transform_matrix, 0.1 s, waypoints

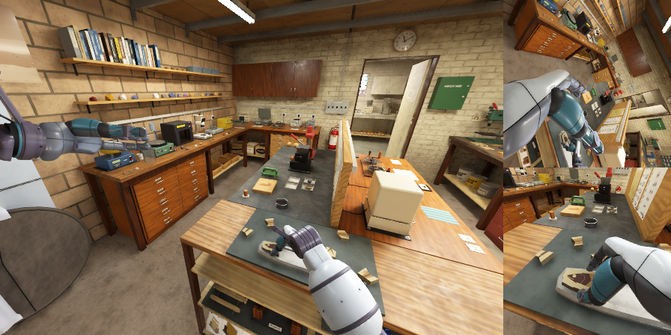R 745 -24 55, 14 45 -88, 95 -31 -1, 31, tips 22 23 153, 22 92 155, 8 56 79. L 532 336 592, 56 -82 -14, -75 -57 35, 119, tips 21 14 152, 30 -130 154, 6 -130 154. Camera 126 11 700, 91 11 -39, 12 -99 0
right matrix: 0.274 0.952 0.137 0.745 0.838 -0.306 0.452 -0.024 0.473 -0.009 -0.881 0.055; gripper: 0.031; thumb: 0.022 0.023 0.153; index: 0.022 0.092 0.155; middle: 0.008 0.056 0.079
left matrix: 0.367 -0.746 0.555 0.532 0.089 -0.566 -0.820 0.336 0.926 0.350 -0.142 0.592; gripper: 0.119; thumb: 0.021 0.014 0.152; index: 0.030 -0.130 0.154; middle: 0.006 -0.130 0.154

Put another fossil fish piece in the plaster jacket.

right matrix: 0.275 0.952 0.136 0.744 0.837 -0.307 0.453 -0.024 0.473 -0.011 -0.881 0.054; gripper: 0.015; thumb: 0.023 0.035 0.152; index: 0.023 0.081 0.153; middle: 0.009 0.055 0.080
left matrix: 0.367 -0.741 0.563 0.532 0.093 -0.573 -0.815 0.335 0.926 0.351 -0.142 0.592
